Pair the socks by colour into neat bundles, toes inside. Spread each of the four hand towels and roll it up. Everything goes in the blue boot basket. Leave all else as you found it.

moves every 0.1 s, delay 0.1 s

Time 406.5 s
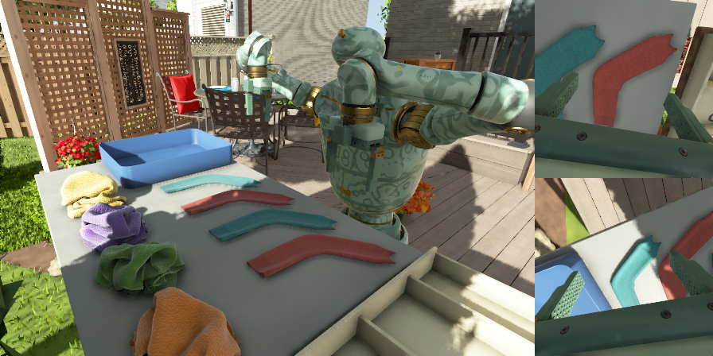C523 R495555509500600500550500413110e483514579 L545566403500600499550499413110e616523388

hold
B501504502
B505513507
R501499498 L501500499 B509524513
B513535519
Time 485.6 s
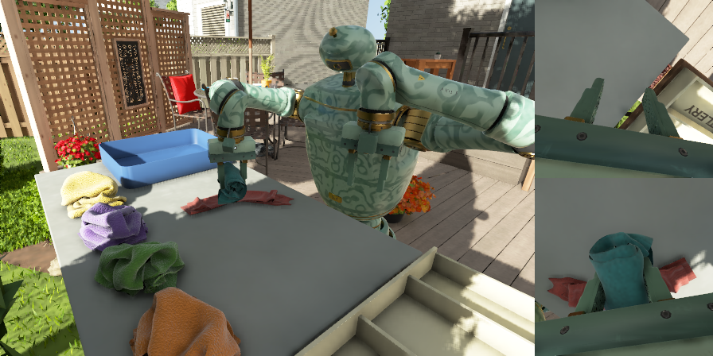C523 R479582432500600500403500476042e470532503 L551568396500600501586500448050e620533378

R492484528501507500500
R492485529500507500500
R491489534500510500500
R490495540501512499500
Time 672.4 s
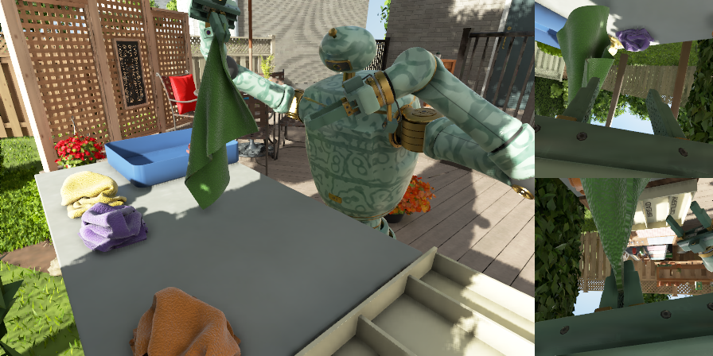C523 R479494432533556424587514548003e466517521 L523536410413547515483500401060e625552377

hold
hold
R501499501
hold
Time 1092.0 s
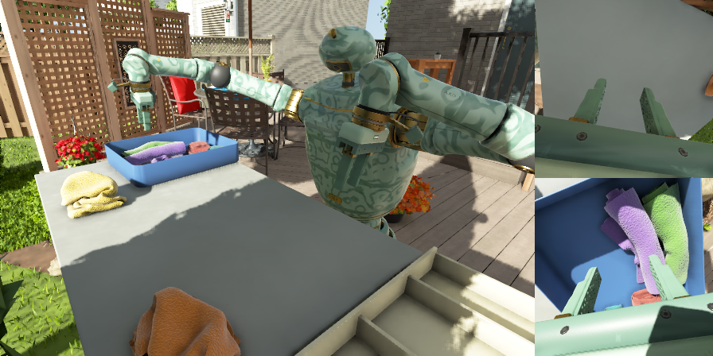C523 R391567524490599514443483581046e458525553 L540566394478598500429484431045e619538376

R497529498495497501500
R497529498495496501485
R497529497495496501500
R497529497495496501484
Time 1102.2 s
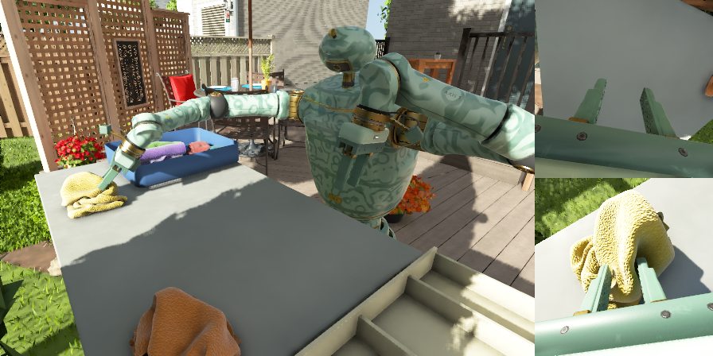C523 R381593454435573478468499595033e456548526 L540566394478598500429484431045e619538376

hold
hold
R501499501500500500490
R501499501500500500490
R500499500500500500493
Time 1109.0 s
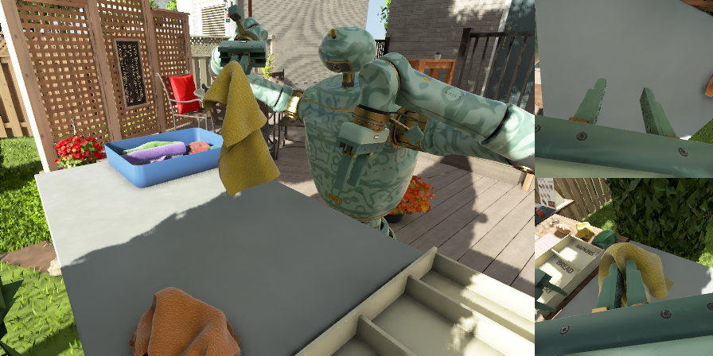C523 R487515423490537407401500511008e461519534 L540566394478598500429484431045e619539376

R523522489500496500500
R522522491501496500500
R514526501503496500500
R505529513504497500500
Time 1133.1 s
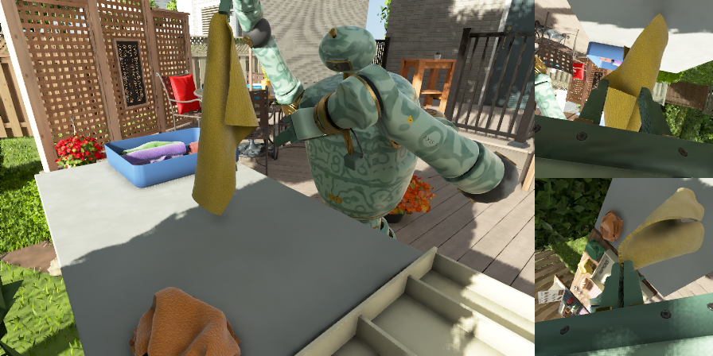C523 R478483438487584447497554584003e495488518 L509544404453550573416500446039e598552375

R503499501506489510500 L498499505
R502499501505489510500 L497499505499502500500
R502498501505489510500 L497499506499502499500
R502498501505489511500 L497499505499502499500e491502501
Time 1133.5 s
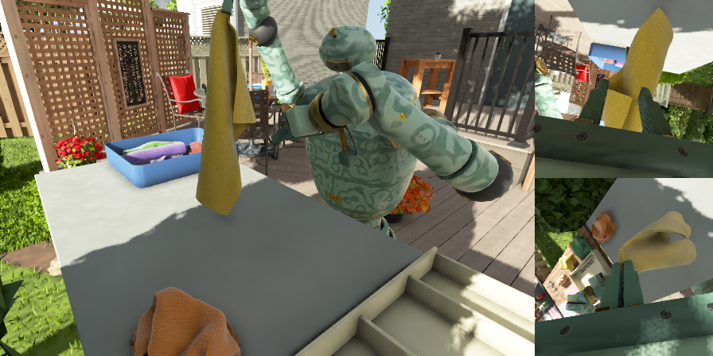C523 R479483438483586451475544586003e500487514 L508544406456551573414500448039e595551375

R503499501506488511500 L497499504499502500500
R503499501506488510500 L497499505499502500500
R502498501505489510500 L497498505499502500500
R502498501505490510500 L498499505
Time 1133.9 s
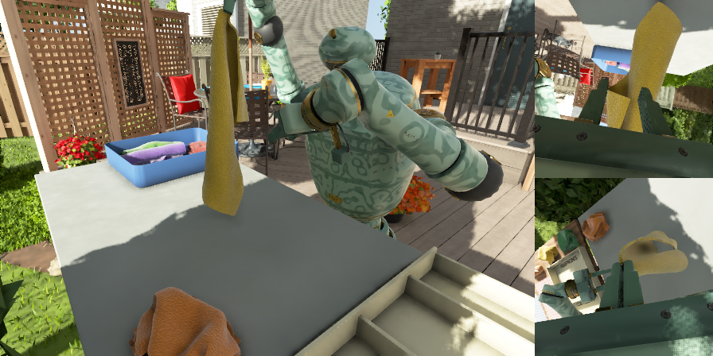C523 R480483438478587455454531583003e503487512 L506544408458553574413500451039e591552376

R502499501503493506500 L499499504500501499500
hold
hold
hold
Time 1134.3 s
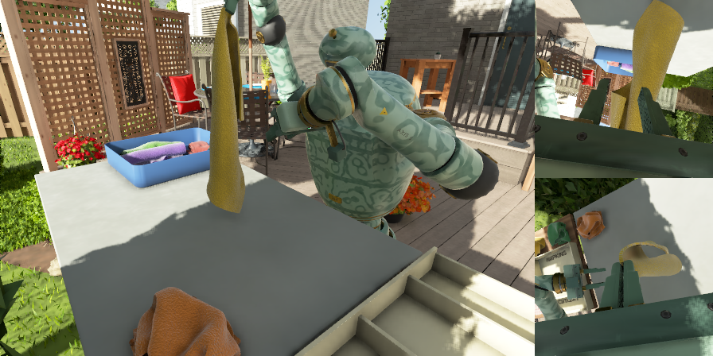C523 R480483438475586456445525580003e504487512 L505544409460553575412500452039e591551376

hold
hold
R500499501
hold
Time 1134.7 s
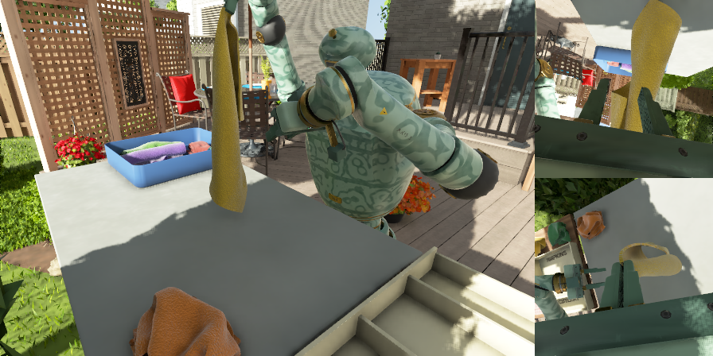C523 R480483438475586456446525580003e504487512 L505544409460553574412500452039e591551376

hold
hold
hold
hold
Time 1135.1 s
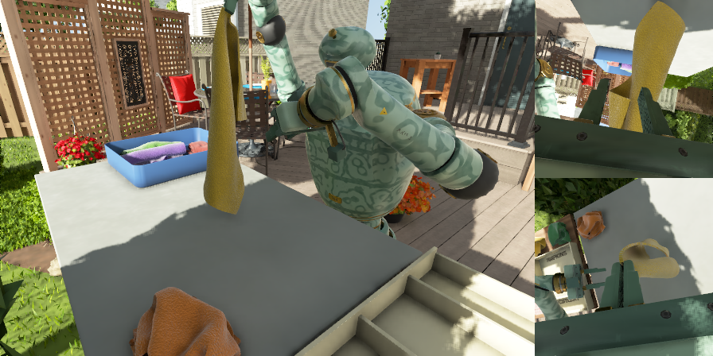C523 R480482438475586456446525580003e504487512 L505544409460553574412500452039e591551376

hold
hold
hold
hold
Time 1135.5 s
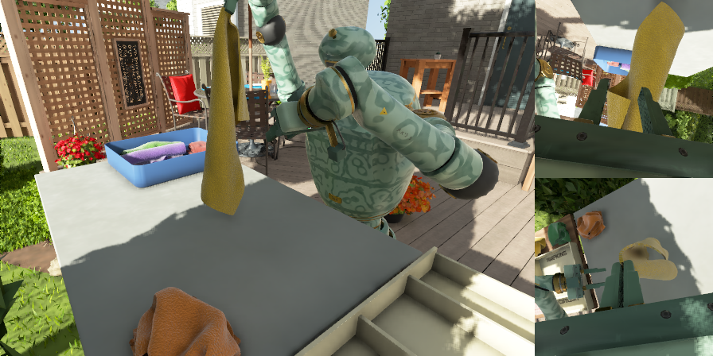C523 R480482438475586456446525580003e504487512 L505544409460553574412500452039e591551376

hold
hold
hold
hold
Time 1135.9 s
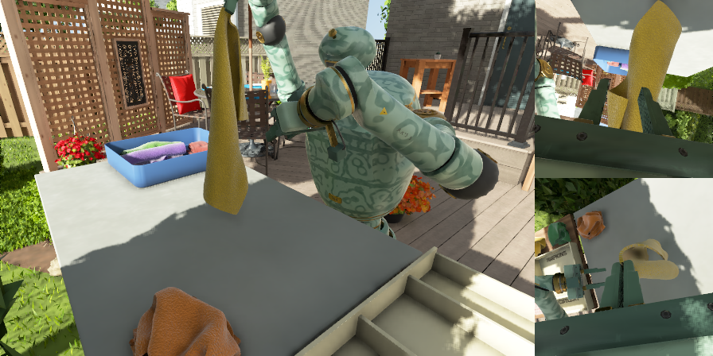C523 R480482438475586456446525580003e504487512 L505544409460553574412500452039e591551376

hold
hold
hold
hold
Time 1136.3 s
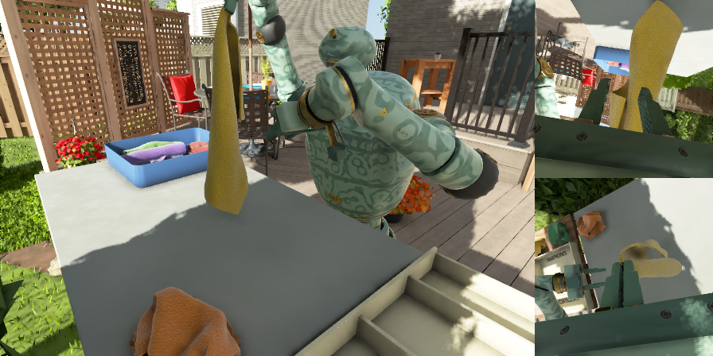C523 R480482438475586456446525580003e504487512 L505544409460553574412500452039e591551376

hold
hold
hold
hold
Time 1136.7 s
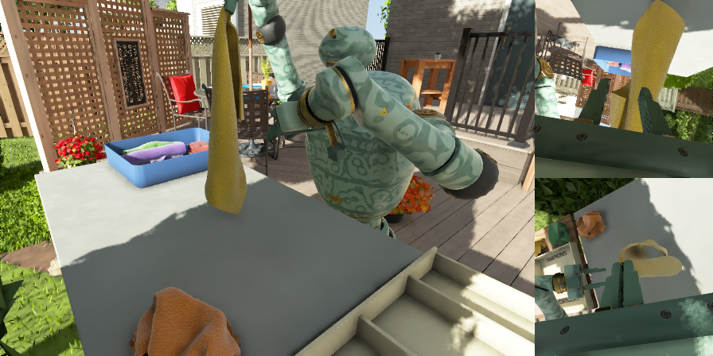C523 R480482438475586456446525580003e504487512 L505544409460553574412500452039e591551376

hold
hold
hold
hold
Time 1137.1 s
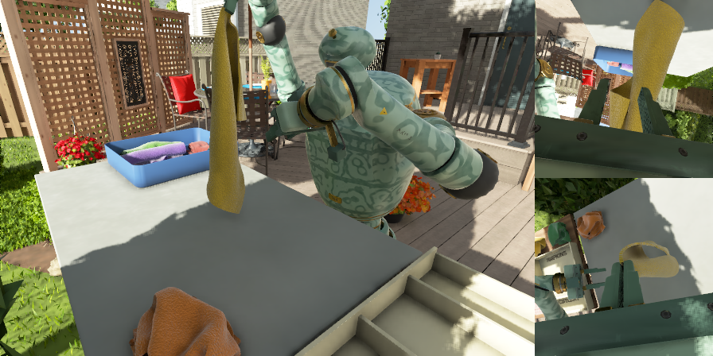C523 R480482438475586456446525580003e504487512 L505544409460553574412500452039e591551376

hold
hold
hold
hold
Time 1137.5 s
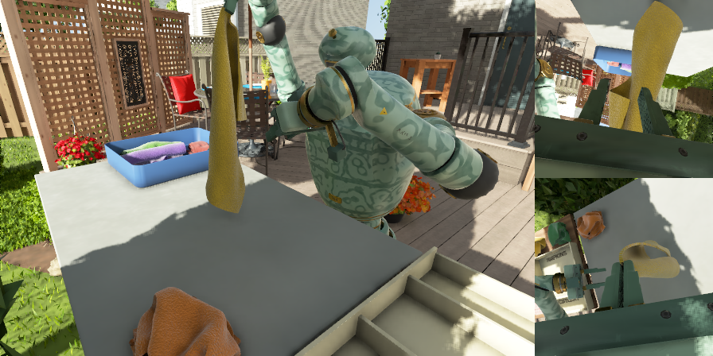C523 R480482438475586456446525580003e504487512 L505544409460553574412500452039e591551376

hold
hold
hold
hold
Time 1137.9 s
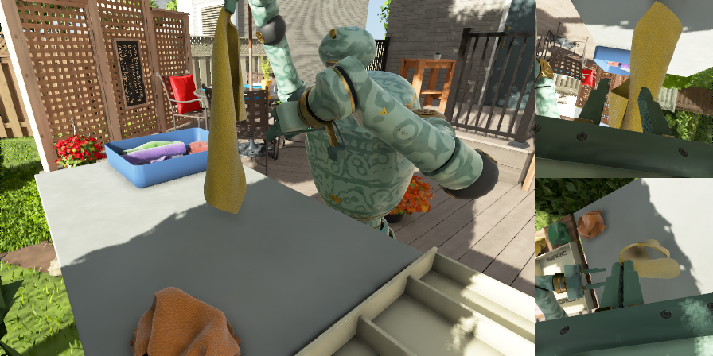C523 R480482438475586456446525580003e504487512 L505544409460553574412500452039e591551376

hold
hold
hold
hold
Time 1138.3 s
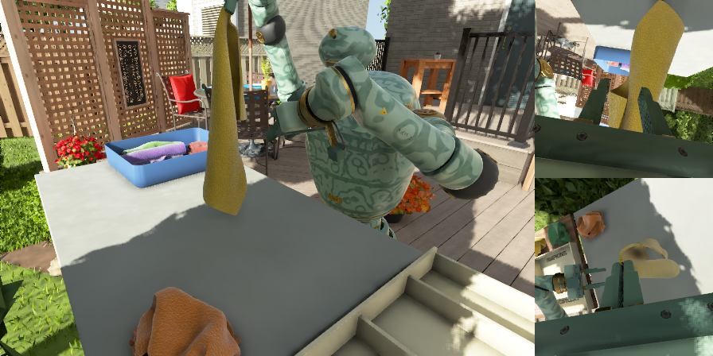C523 R480482438475586456446525580003e504487512 L505544409460553574412500452039e591551376

hold
hold
R501499501501497502500 L495499506501500501500
R501499501501494504500 L491499511502501502497
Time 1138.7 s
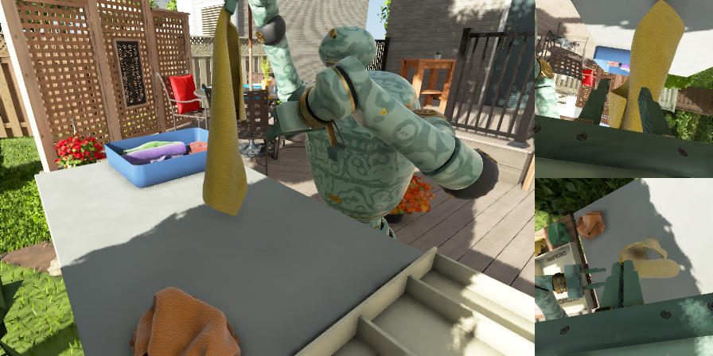C523 R480482438475586456444524579003e504487512 L505544410459553575412500452039e590552376

R501499502501493504500 L489499513502501502500
R501499502501493504500 L489498513503500502500
R501499501501493504500 L490498513503500502500
R501499501501493504500 L490498513503501502497
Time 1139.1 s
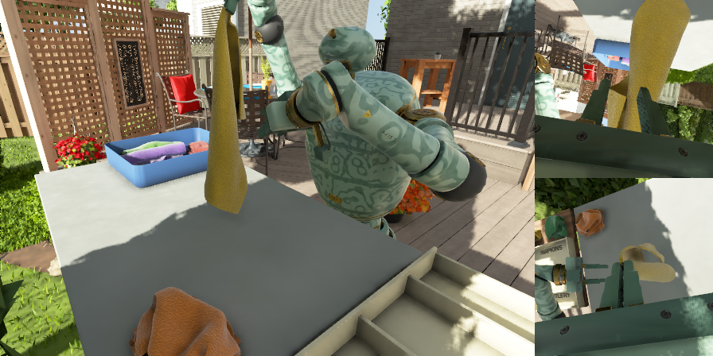C523 R480482439474585455434519573003e503486514 L500543416459548577412500453036e586553377

R501499502500494503500 L491498511
R501499501500494503500 L493498510502500501500
R501499501501494503500 L495497510502500501500
R501500500501495503500 L495498509502501501500
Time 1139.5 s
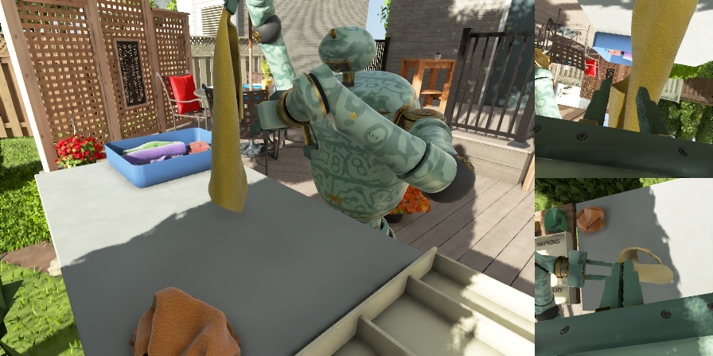C523 R481482439474585453427515567003e501486516 L496542420459545579411500454033e582555378

R501500501501495504500 L493498509502501501500
R500499501501494504500 L493498510502500501497
R501499501501494503500 L494498510502500502500
R501499501501495503500 L495498509502501502500
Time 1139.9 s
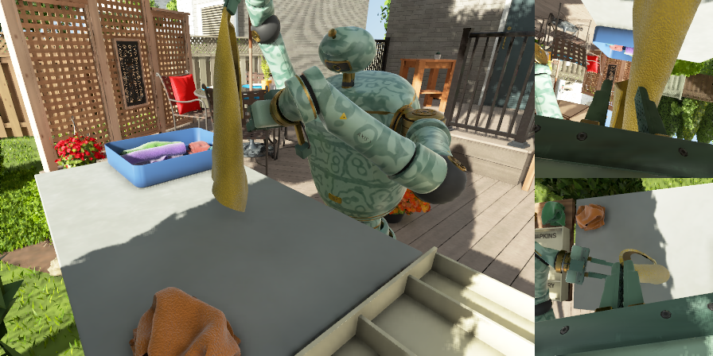C523 R481482439474584453421510561003e500486517 L493542424459542581411499455030e579556379

L497498505
R501499501500499501500 L499498502
R501499500500499500500
hold
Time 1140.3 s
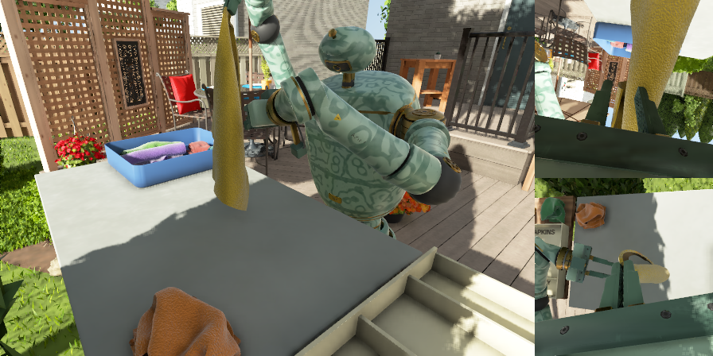C523 R481482439474584452419508559003e500486518 L492542426459541581411499455030e578556380

hold
hold
hold
hold
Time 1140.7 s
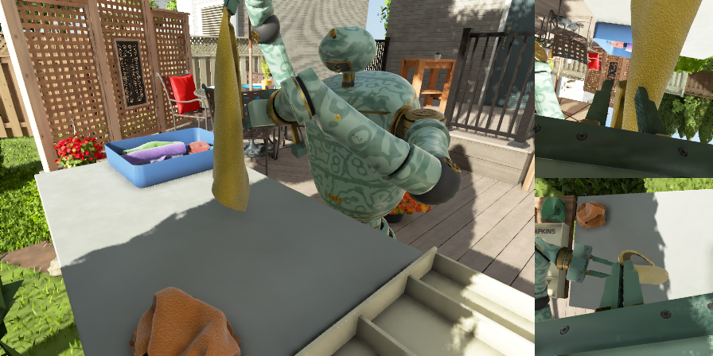C523 R481482439474584452419508559003e500486518 L492542426459541581411499455030e578556380

R501499501
hold
hold
R501499501
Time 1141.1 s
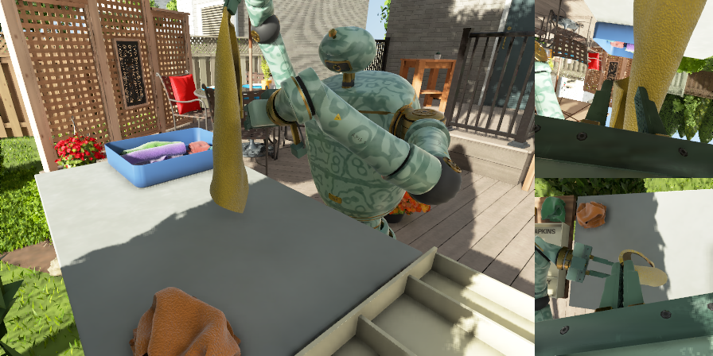C523 R481482439474584452419508559003e500486518 L492542426459541581411499455030e578556380

hold
hold
hold
hold
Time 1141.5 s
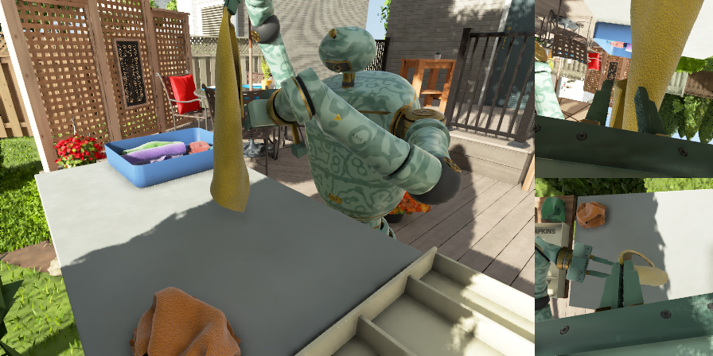C523 R481482439474584452419508559003e500486518 L492542426459541581411499455030e578556380

hold
hold
hold
hold
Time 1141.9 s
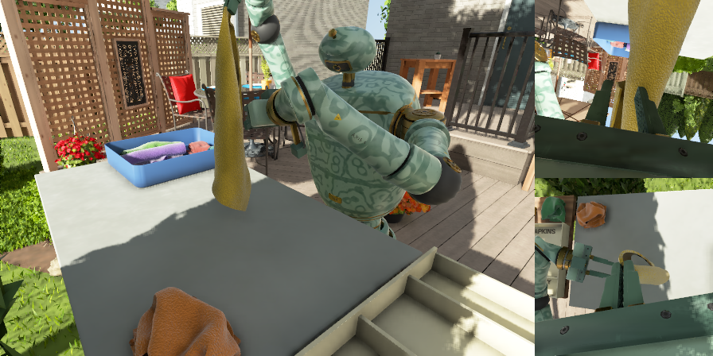C523 R481482439474584452419508559003e500486518 L492542426459541581411499455030e578556380

hold
hold
hold
hold
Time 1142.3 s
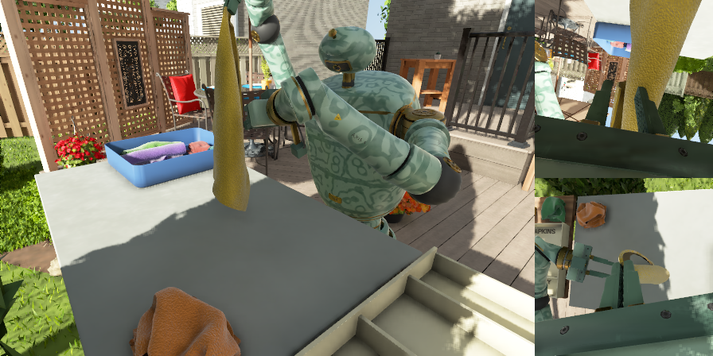C523 R481482439474584452419508559003e500486518 L492542426459541581411499455030e578556380

hold
hold
hold
hold
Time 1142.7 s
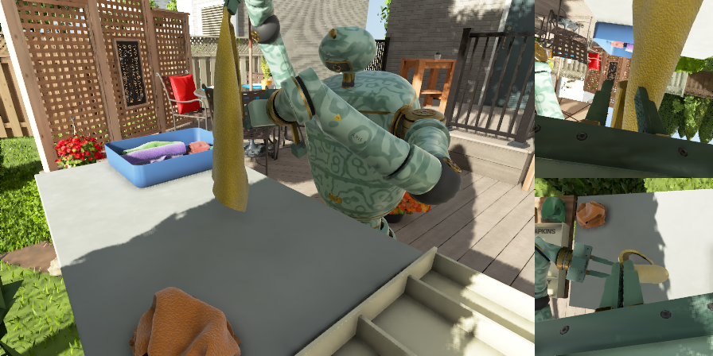C523 R481482439474584452419508559003e500486518 L492542426459541581411499455030e578556380

hold
hold
hold
hold
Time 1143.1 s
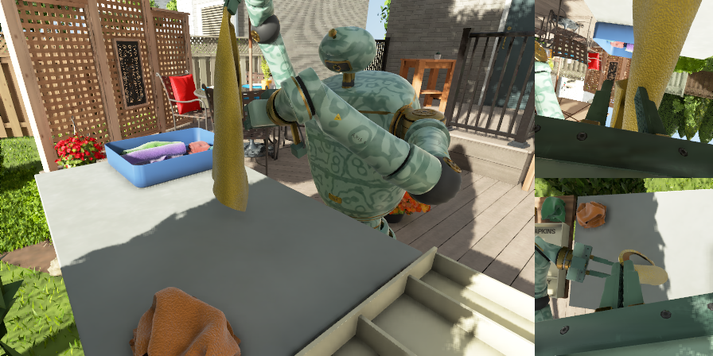C523 R481482439474584452419508559003e500486518 L492542426459541581411499455030e578556380

hold
hold
hold
hold
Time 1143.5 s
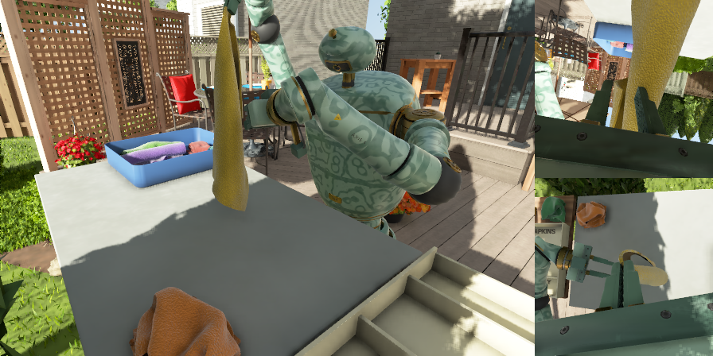C523 R481482439474584452419508559003e500486518 L492542426459541581411499455030e578556380

hold
hold
hold
hold
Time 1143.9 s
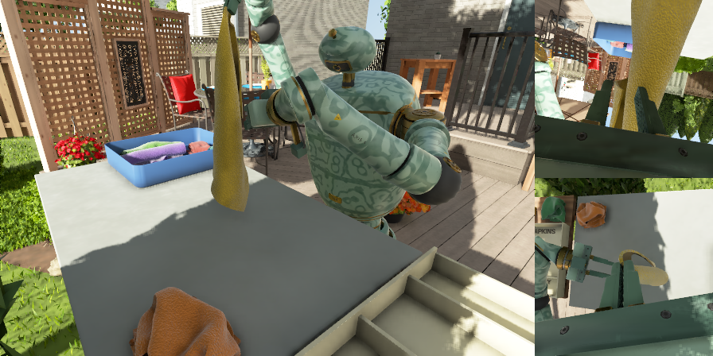C523 R481482439474584452419508559003e500486518 L492542426459541581411499455030e578556380

hold
hold
hold
hold
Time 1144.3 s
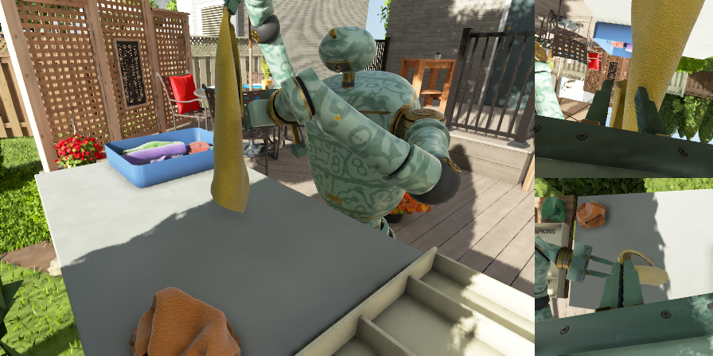C523 R481482439474584452419508559003e500486518 L492542426459541581411499455030e578556380

hold
hold
hold
hold
L500498507
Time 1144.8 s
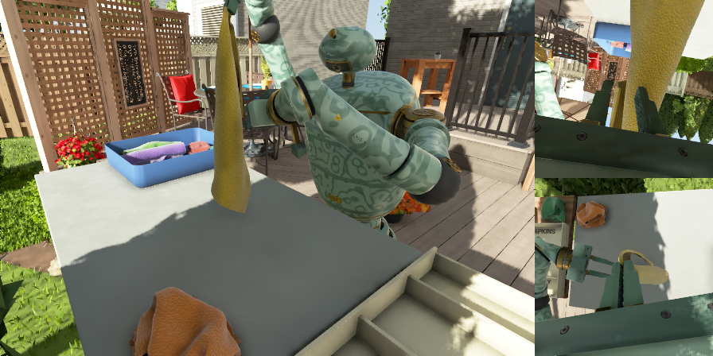C523 R481482439474584452419508559003e500486518 L492542426459541581411499455030e578556380

L499496513501500499500
L499495515
L498495515
L497497514
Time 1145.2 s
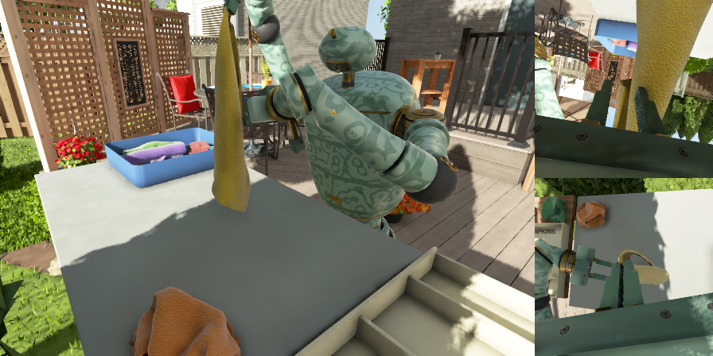C523 R481482439474584452419508559003e500486518 L491540431459541582411500455030e576556381

L495499514
L494499514
L495499513
L495499512
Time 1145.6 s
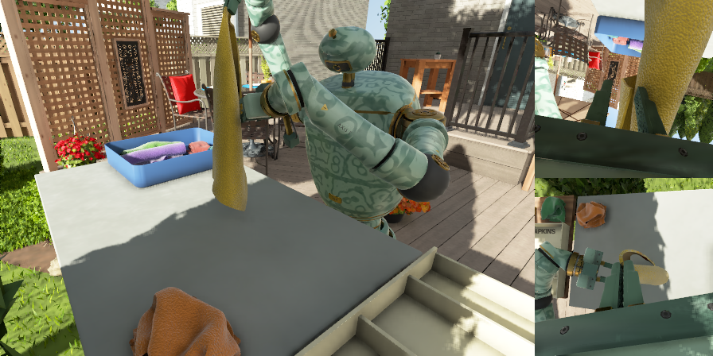C523 R481482439474584452419508559003e500486518 L489540437459541582411500455030e573555382

L494499512
L494499513
L495499512
L498499508
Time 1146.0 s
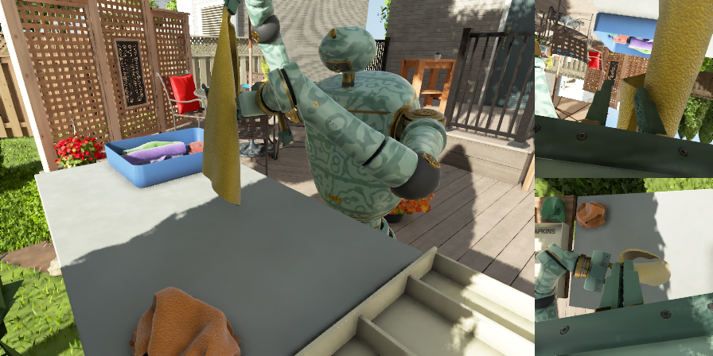C523 R481482439474584452419508559003e500486518 L486539443459541582410500455030e570555384

hold
hold
hold
hold
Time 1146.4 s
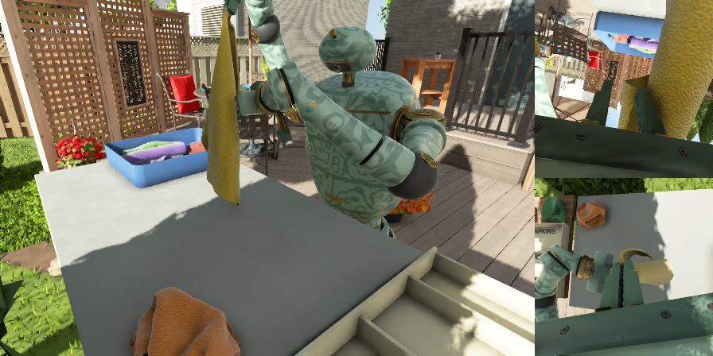C523 R481482439474584452419508559003e500486518 L486539443459541582411500455030e569555384

hold
hold
hold
hold
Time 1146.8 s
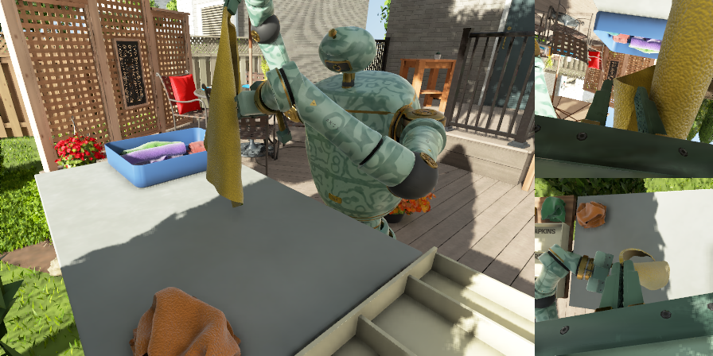C523 R481482439474584452419508559003e500486518 L486539443459541582411500455030e569555384

hold
hold
hold
hold
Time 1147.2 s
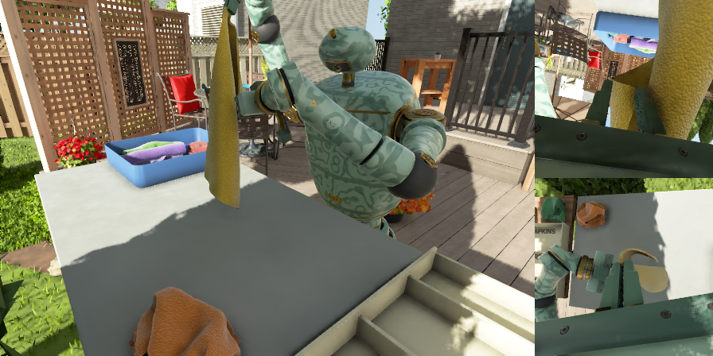C523 R481482439474584452419508559003e500486518 L486539443459541582411500455030e569555384

hold
hold
hold
hold
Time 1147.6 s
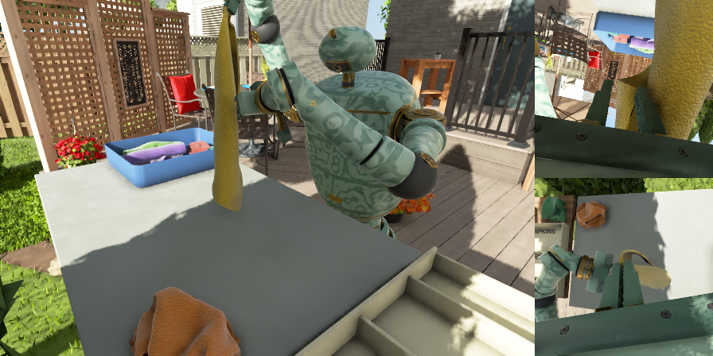C523 R481482439474584452419508559003e500486518 L486539443459541582411500455030e569555384

hold
hold
hold
hold
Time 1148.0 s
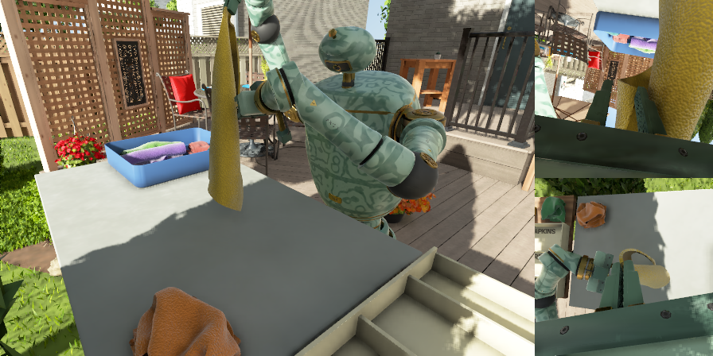C523 R481482439474584452419508559003e500486518 L486539443459541582411500455030e569555384

hold
hold
hold
hold
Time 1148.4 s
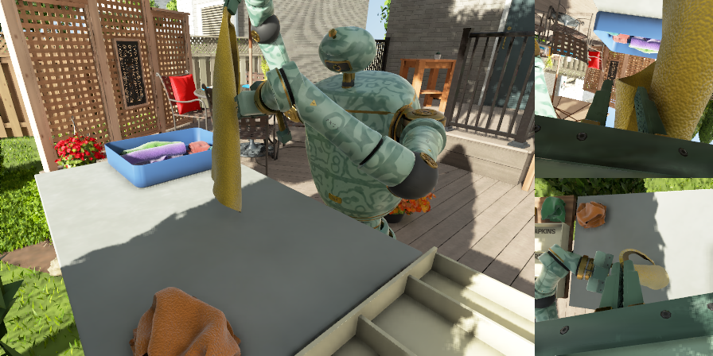C523 R481482439474584452419508559003e500486518 L486539443459541582411500455030e569555384

hold
hold
hold
hold
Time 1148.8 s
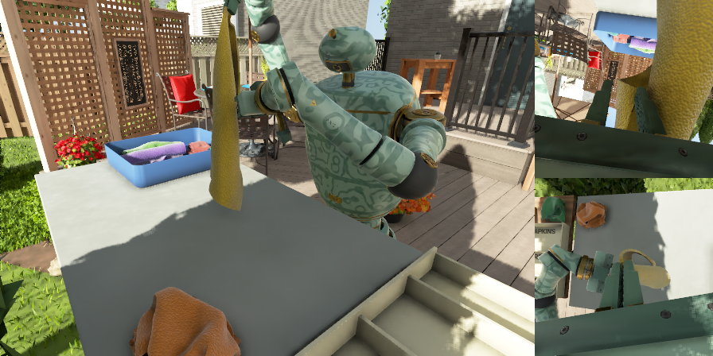C523 R481482439474584452419508559003e500486518 L486539443459541582411500455030e569555384

hold
hold
hold
hold
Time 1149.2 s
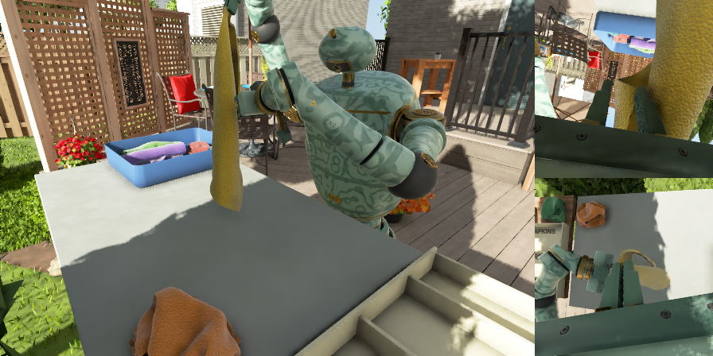C523 R481482439474584452419508559003e500486518 L486539443459541582411500455030e569555384

hold
hold
hold
hold
